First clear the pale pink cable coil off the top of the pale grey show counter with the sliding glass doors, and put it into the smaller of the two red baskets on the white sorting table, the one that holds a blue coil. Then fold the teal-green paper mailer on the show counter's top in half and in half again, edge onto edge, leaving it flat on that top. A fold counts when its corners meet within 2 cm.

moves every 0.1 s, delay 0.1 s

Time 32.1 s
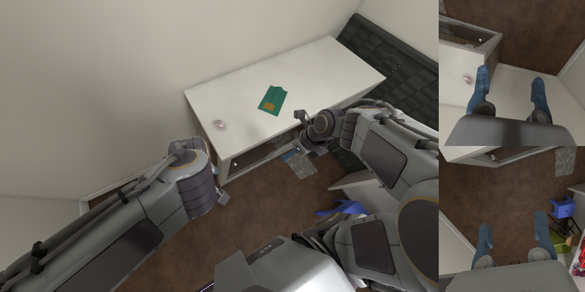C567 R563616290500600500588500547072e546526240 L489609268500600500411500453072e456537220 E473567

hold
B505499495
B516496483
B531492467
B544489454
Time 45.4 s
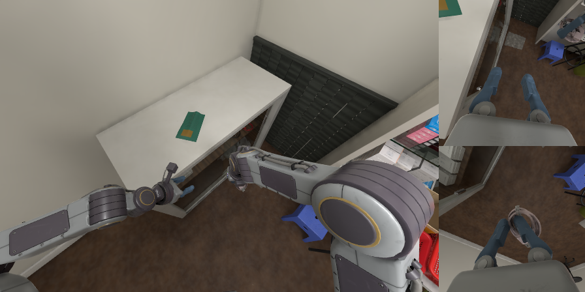C561 R516646291500600500599500510008e542547255 L470637286545576546571500430034e395577235 E494560

B498480484
B496467473
B494455464
B492447458
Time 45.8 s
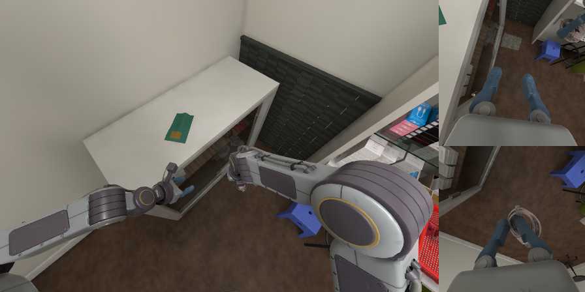C560 R522644292500600500600500508008e548545255 L476635288546576545570500429034e401575237 E494560

B491441453
B490438450
B490437449
B490439451
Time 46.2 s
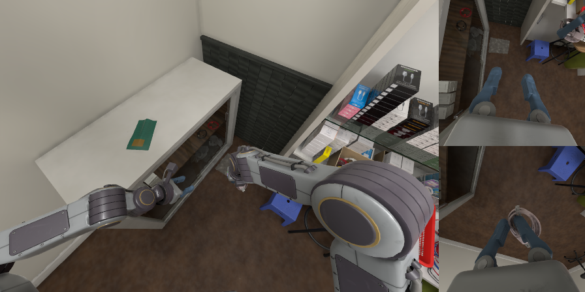C560 R523646292500600500600500507008e543546256 L476636288546576545569500428034e396577236 E494560

B491444455
B493451460
B494460467
B496471476
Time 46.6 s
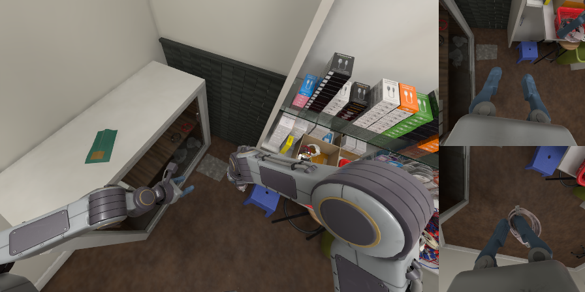C561 R521649292500600500600500508008e546550255 L475639287546576545570500428034e398580237 E494560

B498483486
B500493494
B502492494
B505483486
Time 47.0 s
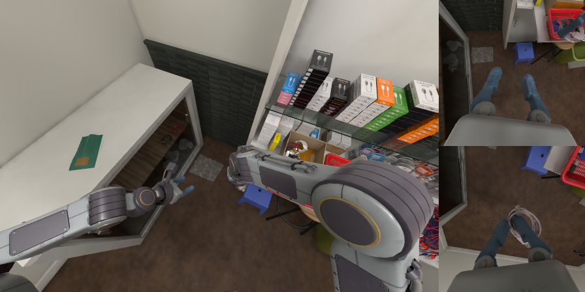C560 R519646293500600500599500511008e545547257 L473637287545577546572500431034e398577235 E494560

L503500501500500500500 B507470475
B509458466
B511449459
B513443454
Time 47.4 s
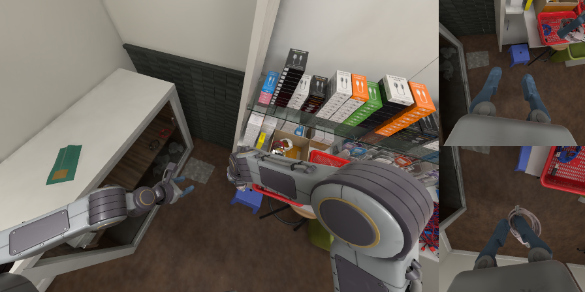C560 R521644296500600500600500509008e543545259 L475635291546577545570500429034e396575238 E494560

B513439451
B513438449
B513439450
B513442452
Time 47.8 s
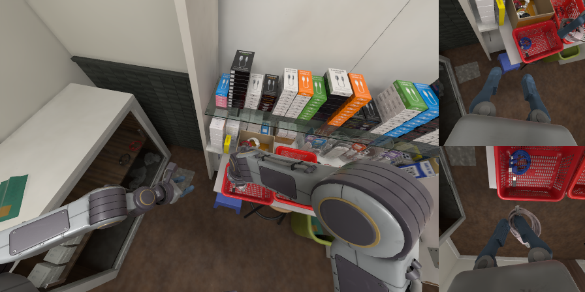C560 R523646294500600500600500508008e544547256 L477636290546577545570500428034e397577237 E494560

B511447457
B510454463
B508464470
B506475479
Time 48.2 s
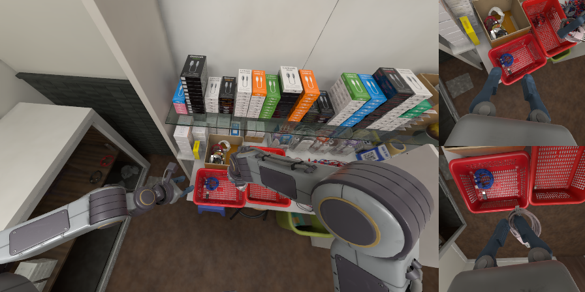C560 R521647295500600500600500509008e544548258 L475638290545577546571500430034e397578237 E494560

B504486488
hold
hold
hold
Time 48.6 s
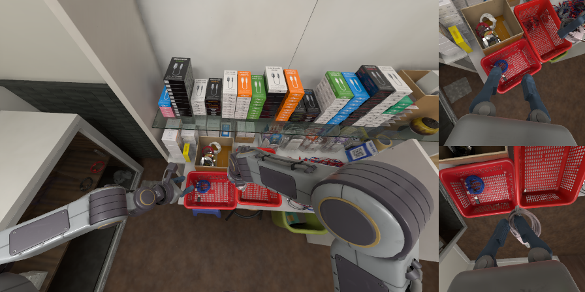C561 R516647289500600500600500510008e542548253 L470637284545577546571500430034e395578233 E494560

hold
hold
hold
R494511501
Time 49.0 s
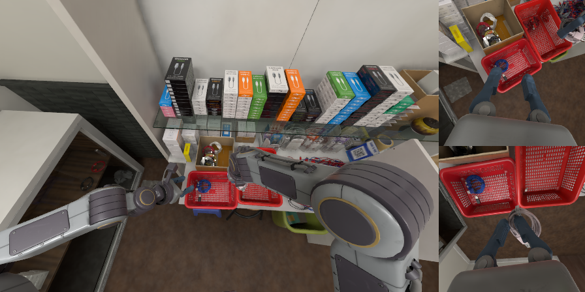C561 R517647289500600500600500510008e543548253 L471637284545577546571500430034e396578233 E494560

R488523502501500501500
R479537504501500502500
R474546504501500503500
R471553505501500504500
